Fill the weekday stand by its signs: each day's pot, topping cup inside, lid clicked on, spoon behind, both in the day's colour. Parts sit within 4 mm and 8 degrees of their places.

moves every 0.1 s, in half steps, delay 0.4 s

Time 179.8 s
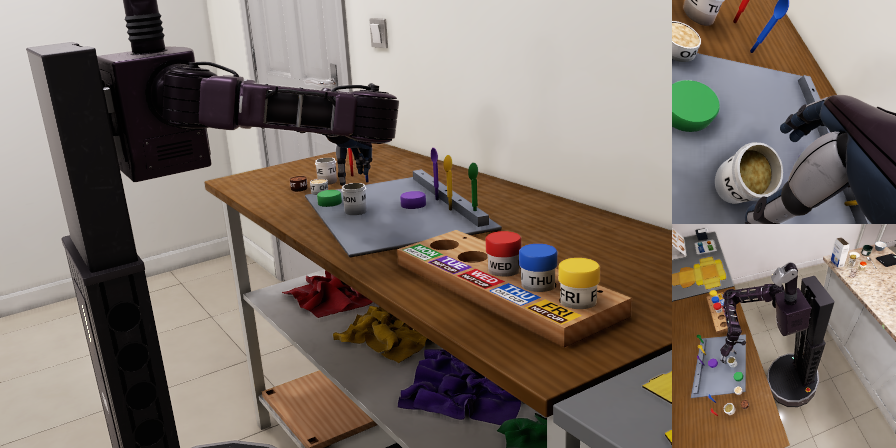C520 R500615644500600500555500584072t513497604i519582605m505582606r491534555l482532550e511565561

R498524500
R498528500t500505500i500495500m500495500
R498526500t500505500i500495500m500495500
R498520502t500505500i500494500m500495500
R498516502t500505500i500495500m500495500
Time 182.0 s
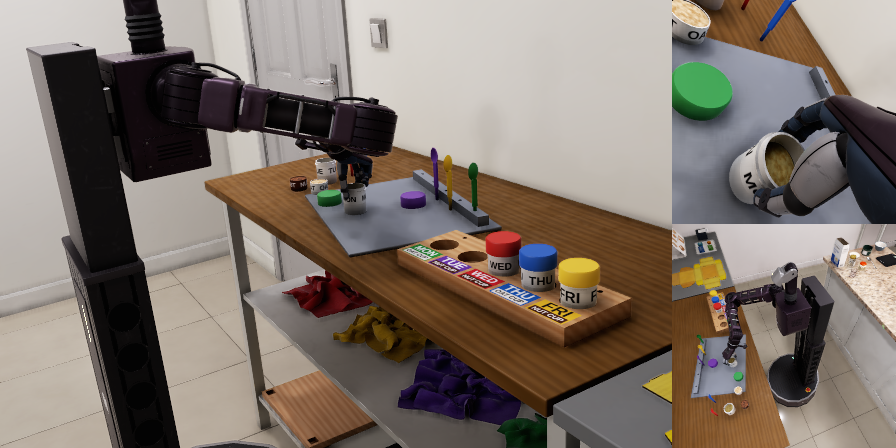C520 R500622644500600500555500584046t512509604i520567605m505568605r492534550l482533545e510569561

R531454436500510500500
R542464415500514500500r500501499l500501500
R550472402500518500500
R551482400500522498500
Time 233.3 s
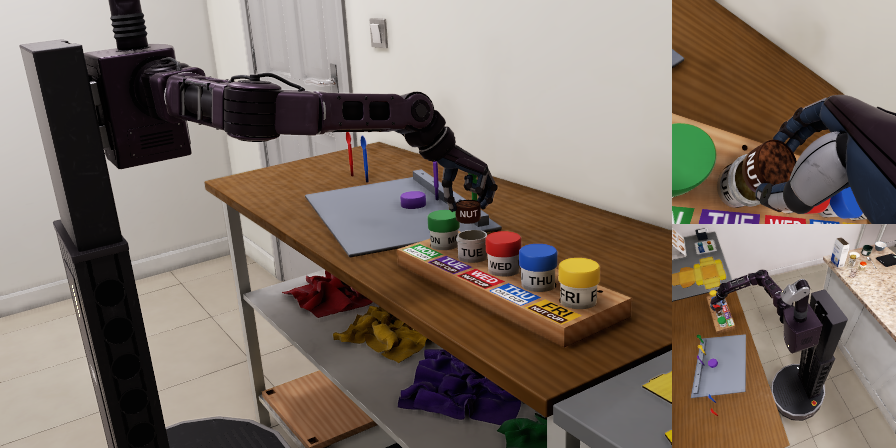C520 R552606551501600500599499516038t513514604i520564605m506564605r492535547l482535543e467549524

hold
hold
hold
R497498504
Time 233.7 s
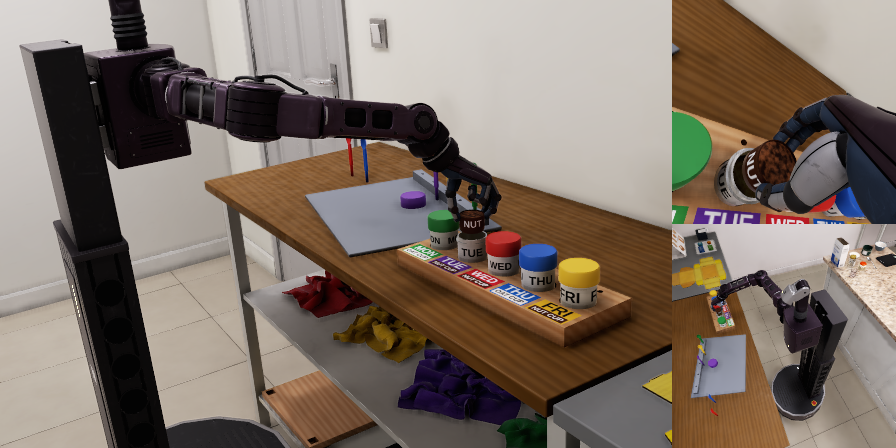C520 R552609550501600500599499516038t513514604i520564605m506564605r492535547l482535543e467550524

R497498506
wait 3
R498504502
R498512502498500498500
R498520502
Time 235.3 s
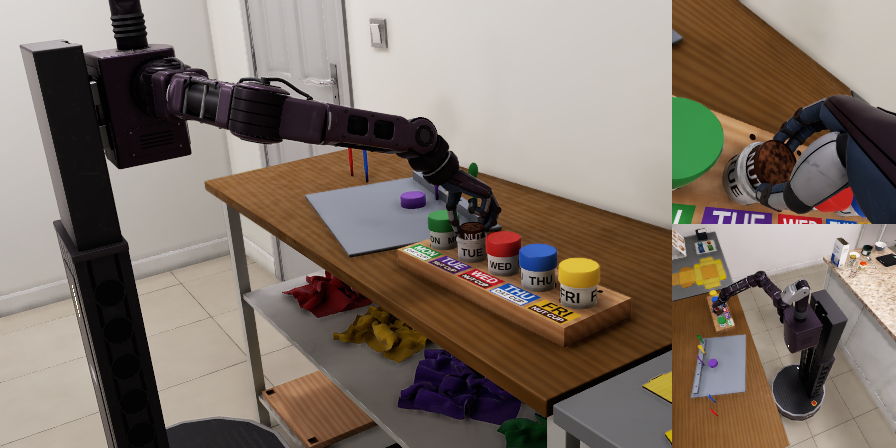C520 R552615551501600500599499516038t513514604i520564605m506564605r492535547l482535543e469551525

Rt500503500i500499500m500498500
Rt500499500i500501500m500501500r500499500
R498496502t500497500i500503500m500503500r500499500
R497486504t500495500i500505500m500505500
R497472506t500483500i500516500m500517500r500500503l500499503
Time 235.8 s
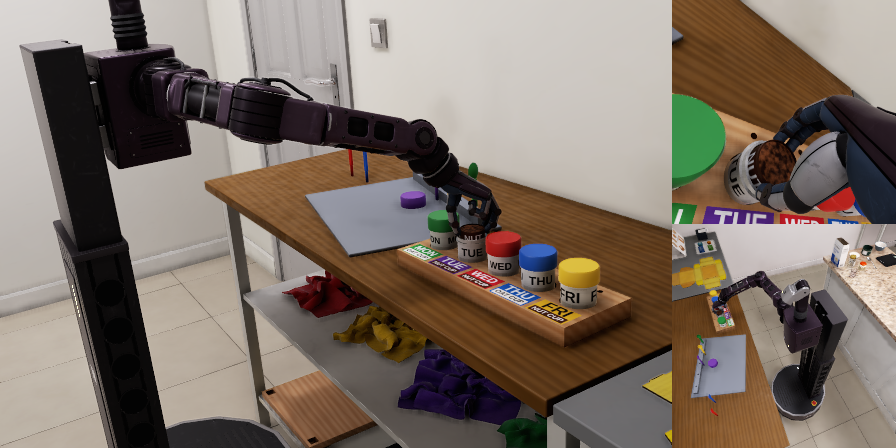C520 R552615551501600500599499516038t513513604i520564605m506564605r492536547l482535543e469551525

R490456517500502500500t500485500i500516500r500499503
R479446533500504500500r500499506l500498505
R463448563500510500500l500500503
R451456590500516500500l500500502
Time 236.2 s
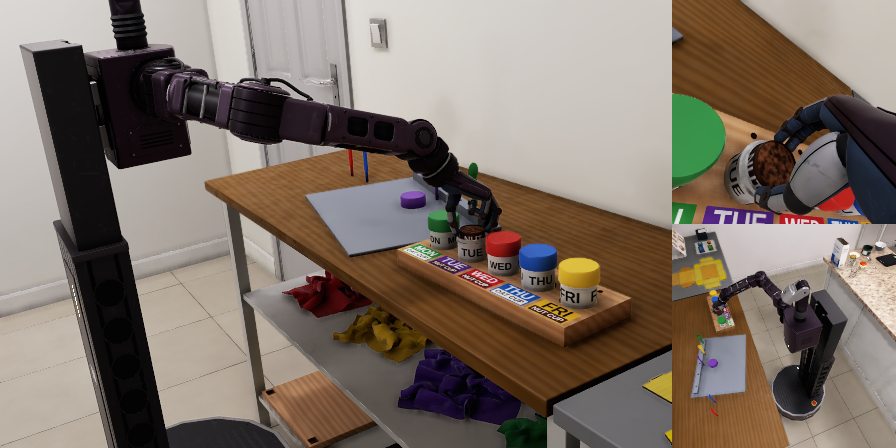C520 R552614551501600500599499516047t512509604i520569605m506569606r492535547l482535543e468550525

R446468608500522500500r500500502l501500501
R449478616500526502500
R455488617500530502500l500500501
R461492618500532502500r500500501l500500501e563494555
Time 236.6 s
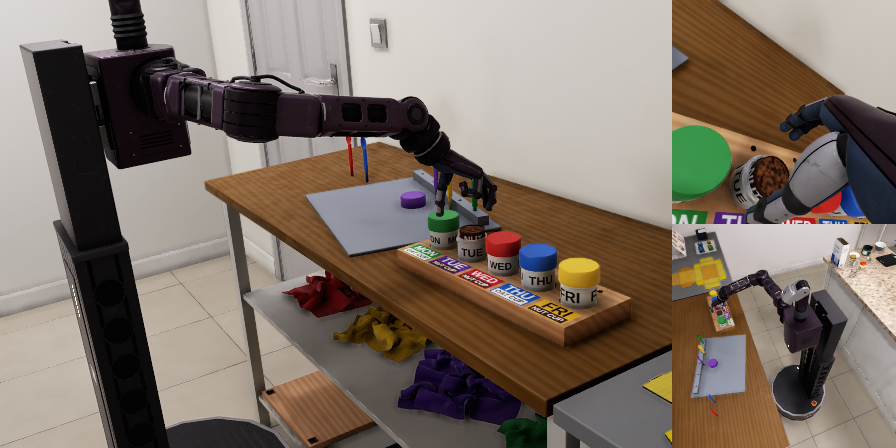C520 R546604561501600500600499510075t512495604i520583605m506583606r492534554l481534548e466549523

R468496609500530500500e566492564
R473498601502528500500
R477500602502526502500
R481500608502530502500e568408621
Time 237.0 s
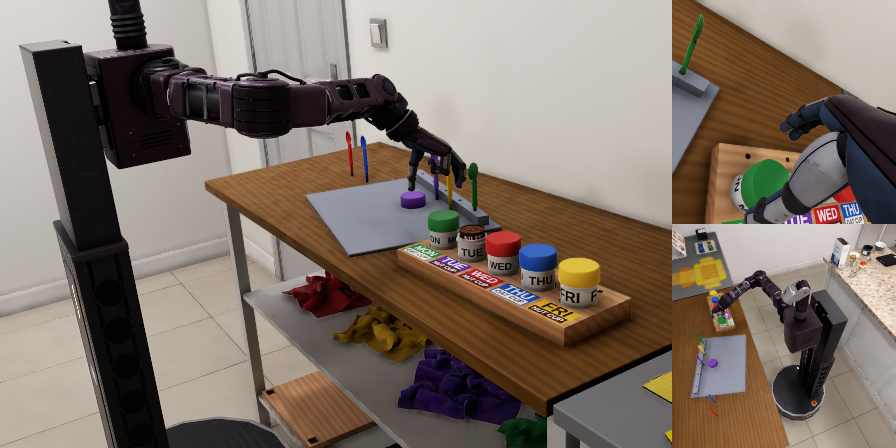C520 R538601581501600499600499493075t512495604i520583605m506583606r492534555l482533549e475549531

R488494615500534500500e562392648
R491494618500534498500e546418658
R495502620500530500500e530444660
R501512621500528502500e515460664
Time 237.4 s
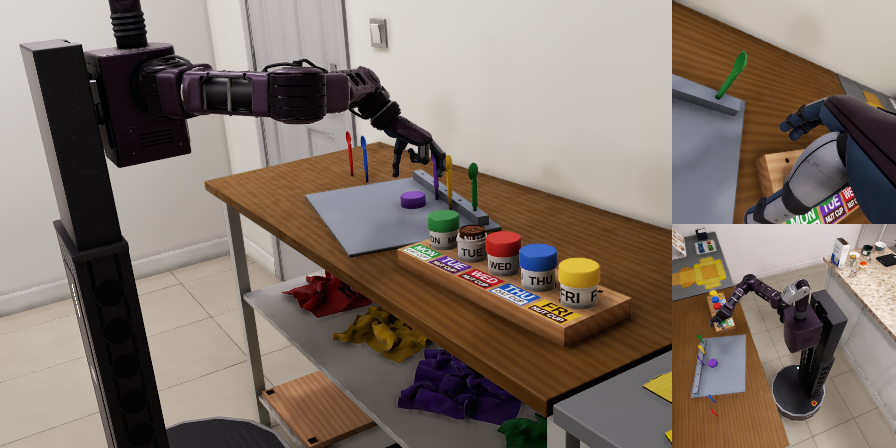C520 R532601602500600500597500475075t512495604i520583605m506583606r492534556l482533549e488540549

R505524618500524500500e504486658
R508546612502518500500e500522643
R507568592502512500500e499552609
R505580561e501568579
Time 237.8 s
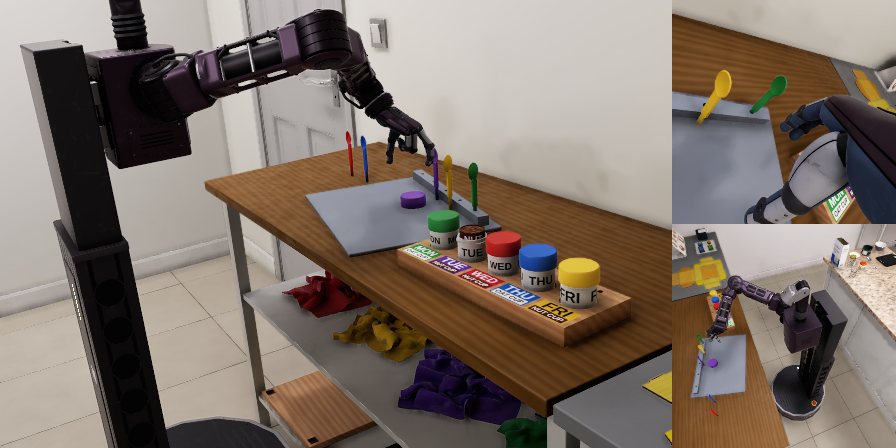C520 R531601625500600499589500454075t512495604i520583605m506583606r492534556l482533549e495527581

R503580535500502498500e499564548
R500564514
R497544506
R498520502
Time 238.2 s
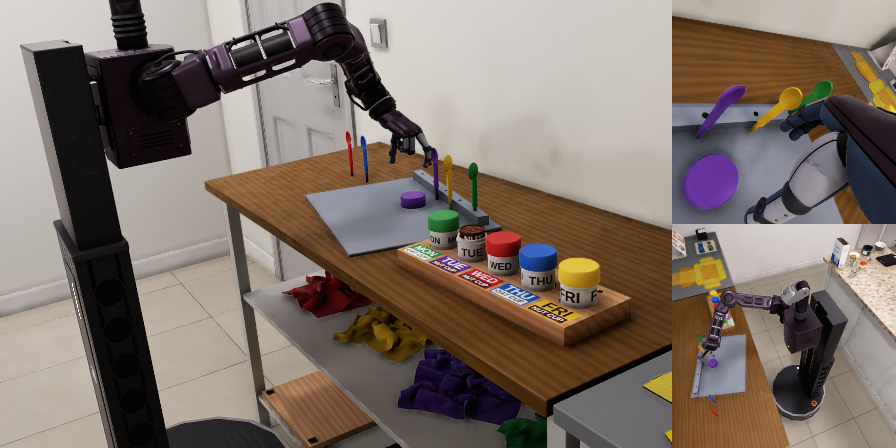C520 R533611645499600500582500443075t512495604i520583605m506583606r492534556l482533549e494535604

hold
hold
hold
hold
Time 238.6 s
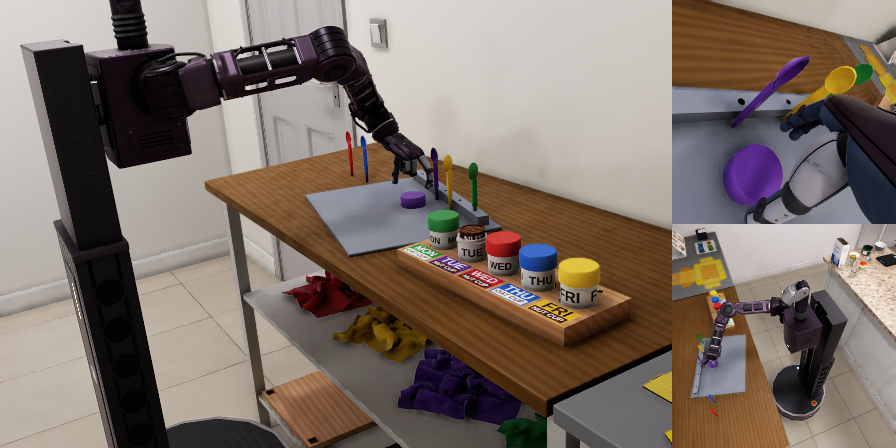C520 R534623648500600500582500443075t512495604i520583605m506583606r492534556l482533549e494542608

hold
hold
R496498497
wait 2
R498500502
hold
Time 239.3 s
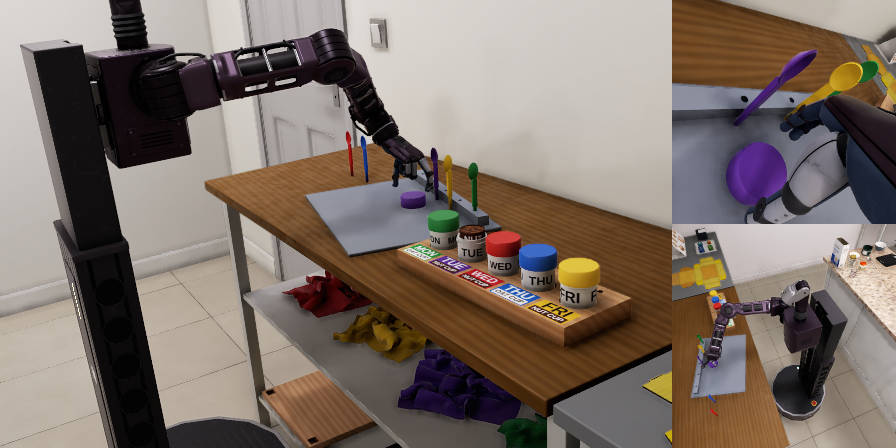C520 R534623648500600500582500443075t512495604i520583605m506583606r492534556l482533549e494542608

Rt500504500i500496500m500497500
R498514500t500506500i500495500m500496500
R498534500i500495500m500496500
R498540500t500505500i500495500m500495500
R498532502t500505500i500495500m500496500
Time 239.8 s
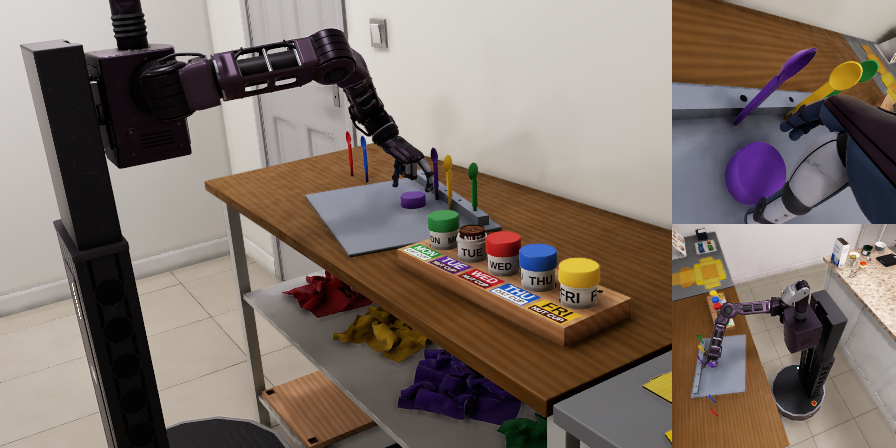C520 R534623648500600500582500443071t513498604i520581605m506581606r492534556l482533549e494542608

R498518502t500505500i500495500m500495500
Rt500505500i500495500m500495500
Rt500501500i500495500m500495500
Ri499500500m500495500
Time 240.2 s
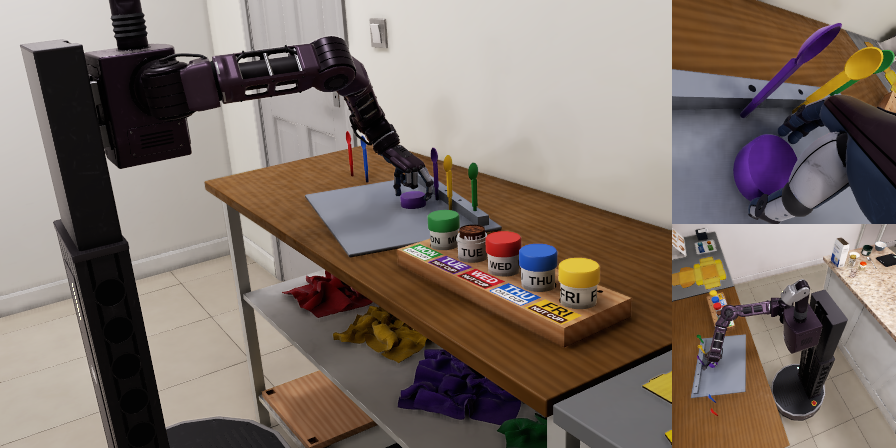C520 R534630648500600500582500443059t513503604i520575605m506576606r492534556l482533549e494547609

Rt500507500i499498500m500498499
Rt501515500i499495500m500496499r500500498l500500499
Rt501522498i500491499m499493498l500500498
Rt501520498m499492499r500500497l501500498
Ri499489500m500491499l501501498
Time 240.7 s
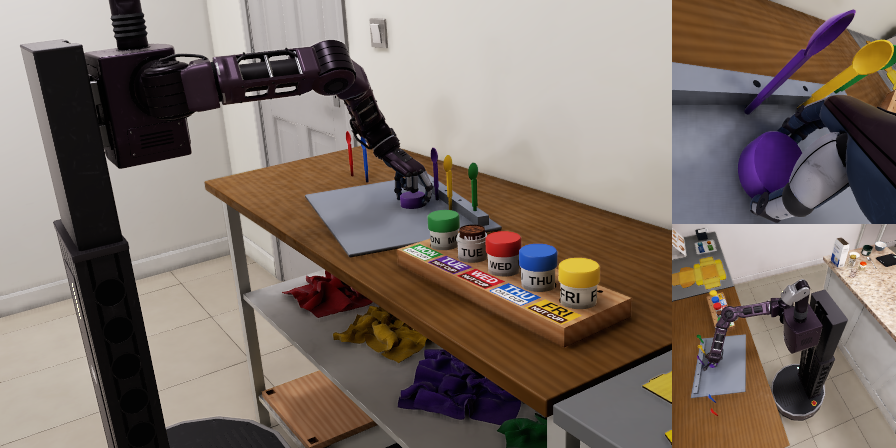C520 R534631648500600500582500443054t512505604i520572605m506572605r492534556l482533549e494547610

Ri499489500r500500498l501501498
Rr500500498l500500498
hold
Rr500500498l500500498
R496492499
R496474499r500500498l500500498
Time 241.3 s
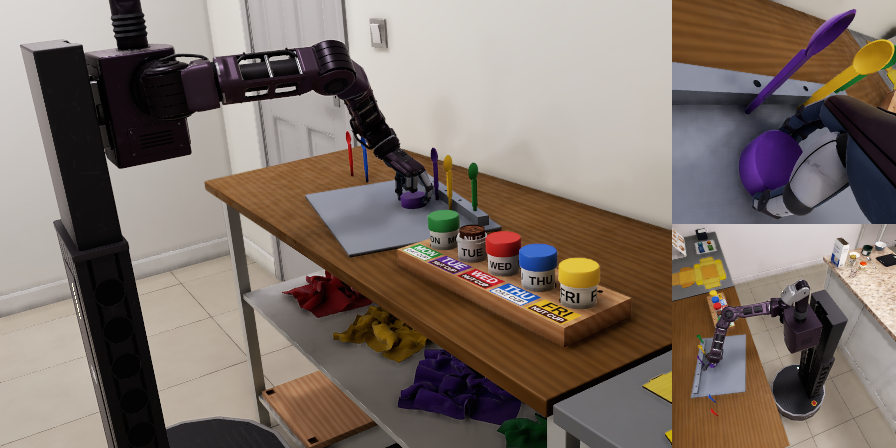C520 R534631648500600500582500443052t512507605i520572605m506572605r492533551l482534546e494547610

R497452495
R496430485
R492420469500498500500r500501499l500501499
R488414444500494500500
R487422423500490502500
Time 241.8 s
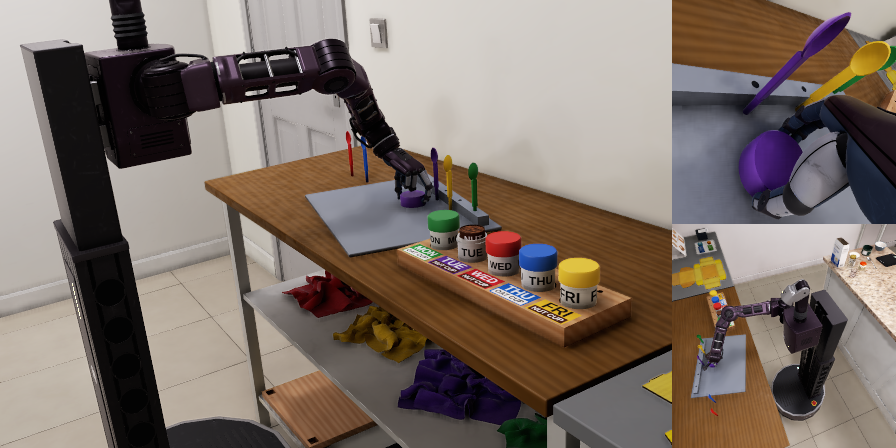C520 R534628648500600500582500443052t512507605i520572605m506572605r492533549l482534544e494544608

R487436405498486502500
R491450396498484500500r499501499
R493464390500480500500
R496476386500478500500
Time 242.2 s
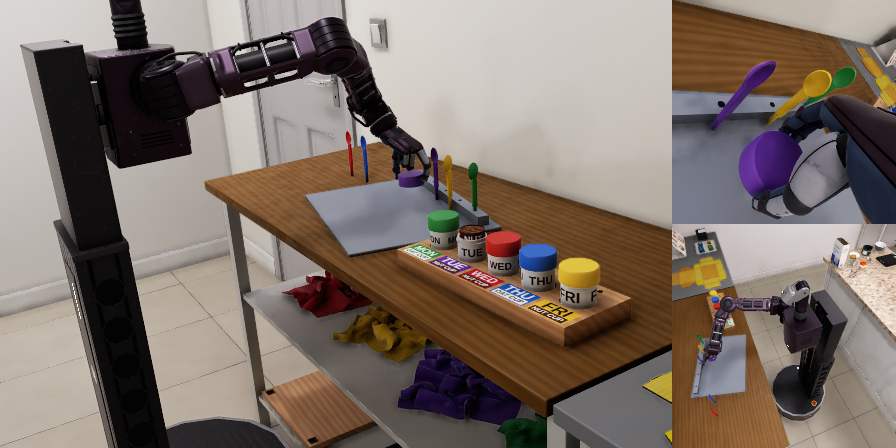C520 R532612640500600500584500445052t512507605i520572605m506572605r492534548l482535543e495531595

R500484385500476502500e466508358
R506490386498474500500e458536357
R512494387498472500500e446566353
R518498385498472500500e435580361
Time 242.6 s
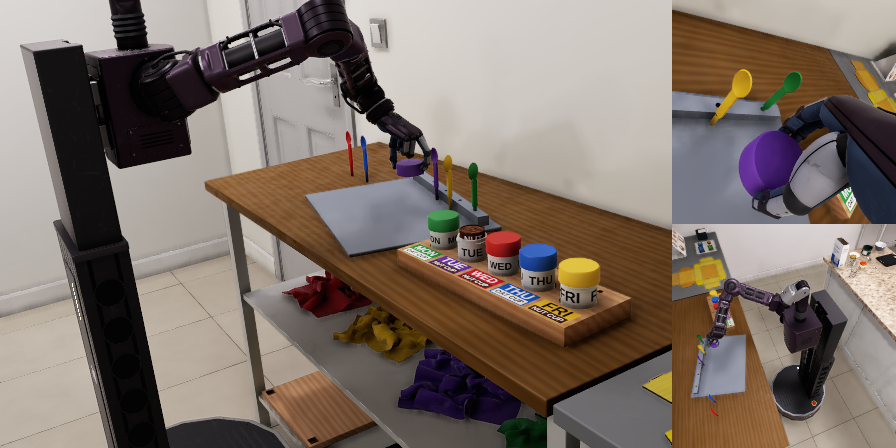C520 R531603619500600500590500456052t512507605i520572605m506572605r491535547l482535543e492525570

R525500384500474500500e428578383
R530500385500476500500e427570403
R534502388498476500500e434556426
R540504391498478500500e448536450
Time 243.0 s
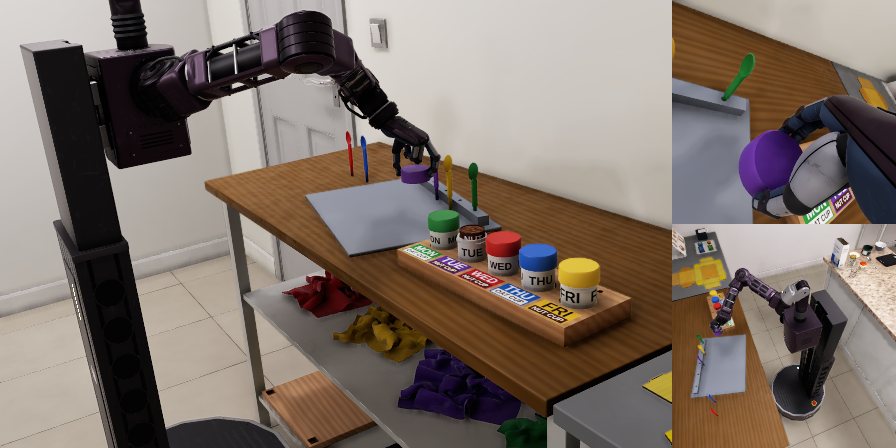C520 R534602596500600500596500473052t512507605i520572605m506572605r491535547l482535543e483535542

R545508393498478498500
R546512402498482498500
R545516411498486498500
R538520433500490500500
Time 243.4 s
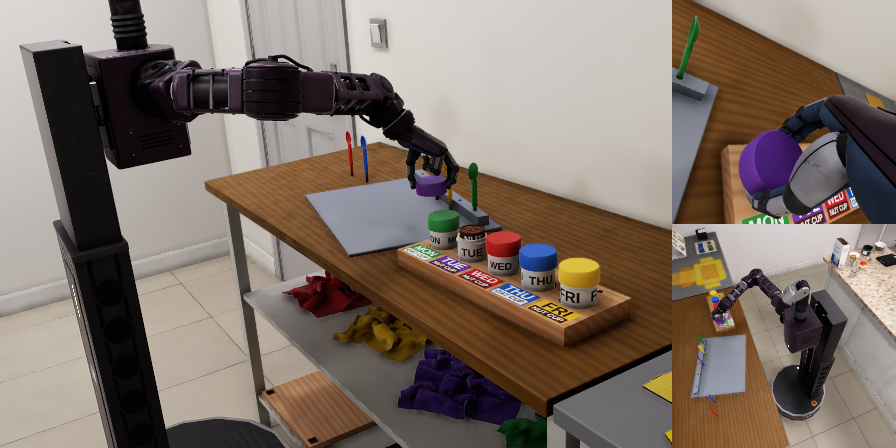C520 R540602574500600500599500489052t512507605i520572605m506572605r491535547l482535543e470546526

R524526457
R513526480
R503516494
hold
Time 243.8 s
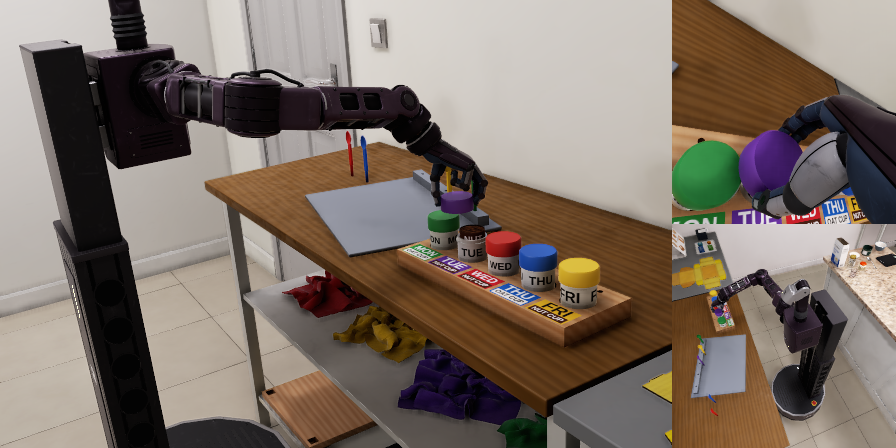C520 R549605555500600500600500501052t512507605i520572605m506572605r491535547l482535543e467548524

hold
hold
hold
hold
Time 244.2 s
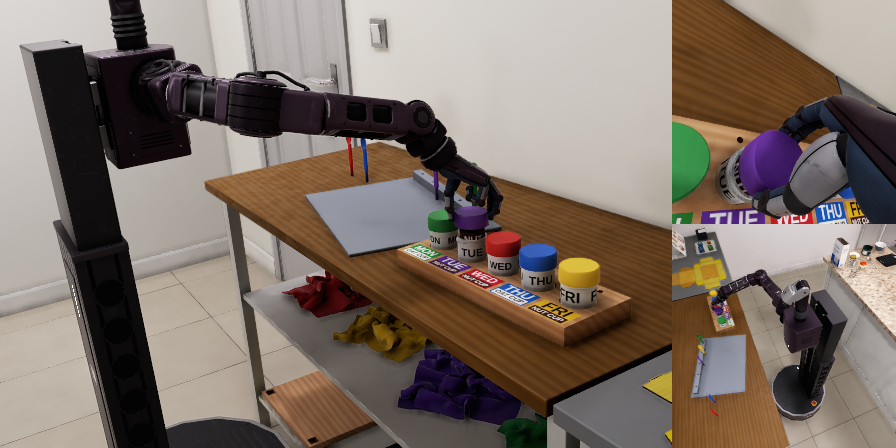C520 R552609550500600500600500502052t512507605i520572605m506572605r491535547l482535543e468548525

R499498504
hold
R499500504
hold
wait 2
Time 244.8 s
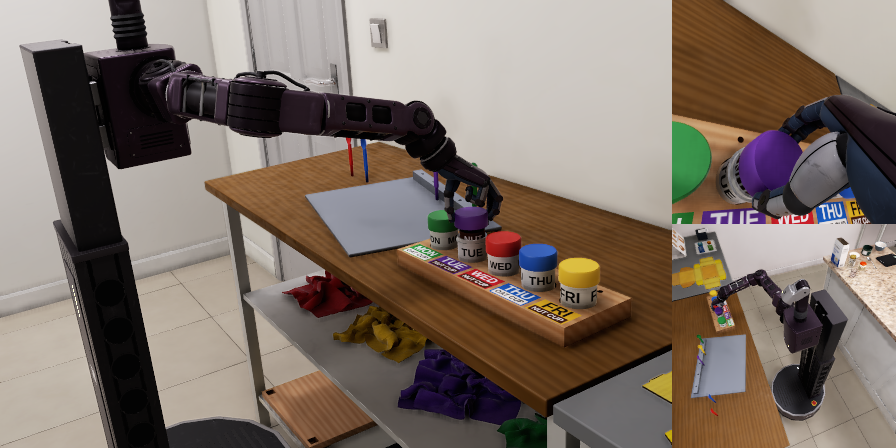C520 R552609551500600500600500502052t512507605i520572605m506572605r491535547l482535543e468548525

R498502502t502526496i499486499m499487498r500501500
R498514502t503536491i498481497m499482496
R500526502t503537491i498480497
R500534502502500498500t503537490m500482496
R500536502
R498534502500500500500
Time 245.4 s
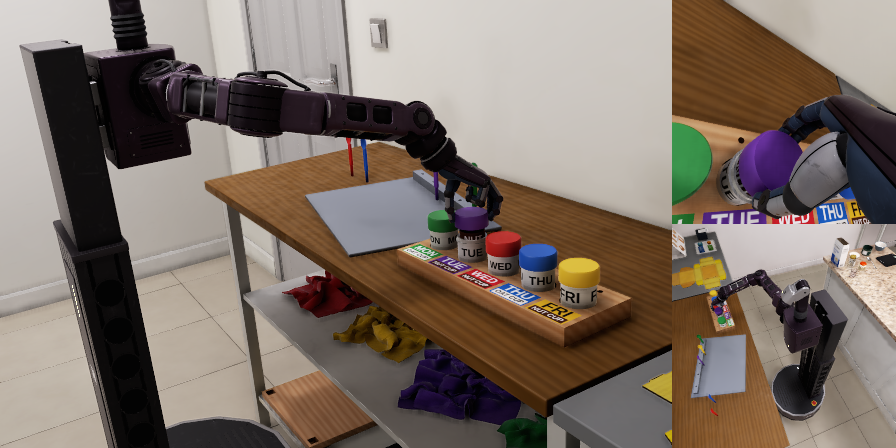C520 R552610551500600500600500502052t512507605i520572605m505572605r491535547l482535543e469548525

R498530502
R496534499
hold
R498530500
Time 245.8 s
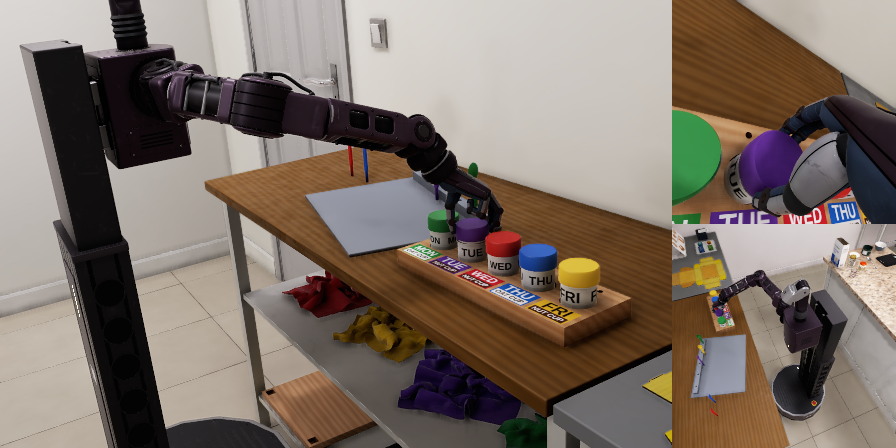C520 R552616551501600501600499502051t512508604i520571605m505571605r491536547l482535543e470549526

R498530500
hold
hold
R498522500t502523496i499488499m500489498
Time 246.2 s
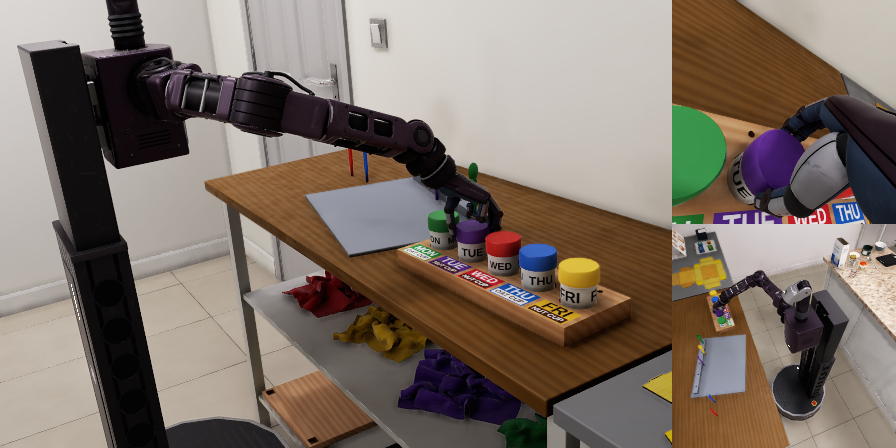C520 R552616551502600501600498502051t511508604i520571605m505571605r491536547l482535543e471549527

R496516499t500504500i500498500m500498500
R496510499t500498500i500502500m500502500
R498500500t500497500i500504500m500503500
R498482502t501491499i500507500m500507500r500499501l500500501
R495466505t501489500i500510500m500510501r500499504
R492450511t501494500i500505500m501505500r500499503l500499503
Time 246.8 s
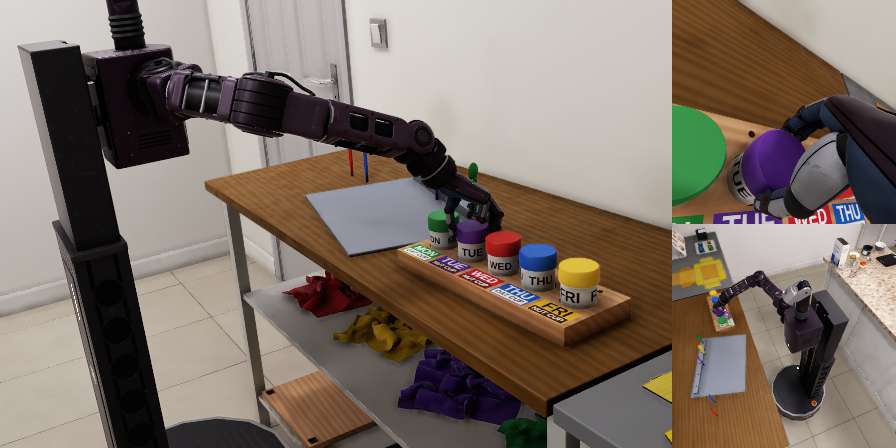C520 R552617551501600501600499502053t511506604i520572605m505572605r491536547l482535543e470549527

R491436523t501499501i500501500m501501500r500499506l501498505
R484432554500496500500t501502501
R476438585500494500500i500499500l500500503
R469452607500490500500r500500502l500500501
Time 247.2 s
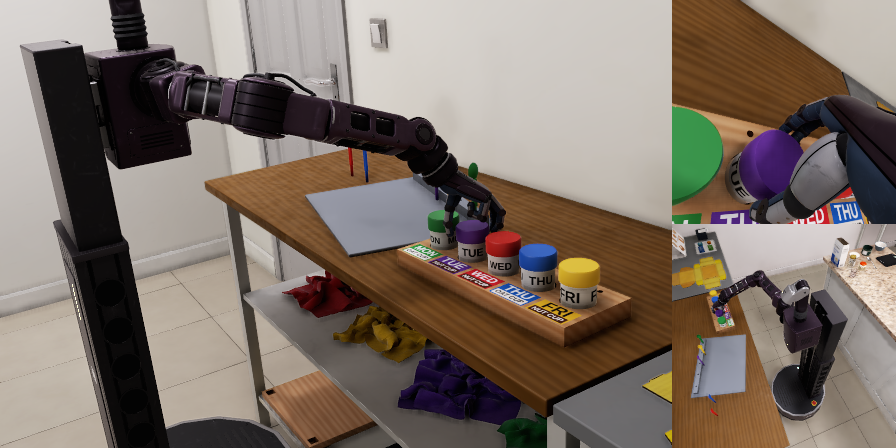C520 R552614551500600500600500502072t512496604i520582605m505581605r491535550l481535544e469549525

R466466614500488500500t500501500l500500501
R463478618500486500500l500500501
R463486618500486500500
R465490618500484502500
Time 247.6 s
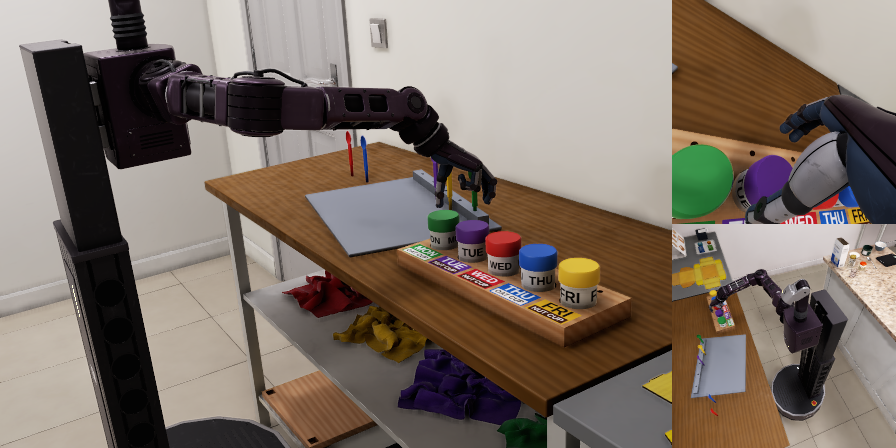C520 R549601563500600500600500505070t513497605i520581605m506580605r491534554l482533548e469547525

R465494620500482502500l501500501
R463496620500482500500
R463498620502482500500e544482557
R463498620502480500500
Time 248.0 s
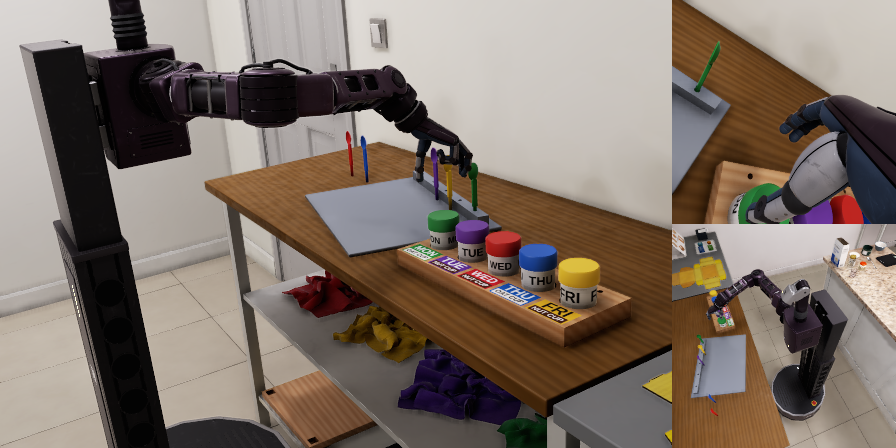C520 R542597585501600500599499514069t513498605i520580605m506580605r491534555l482533549e476544531

R463498620500480500500
R463500620500478500500
R463500618500480500500
R463500620500480500500e536488588
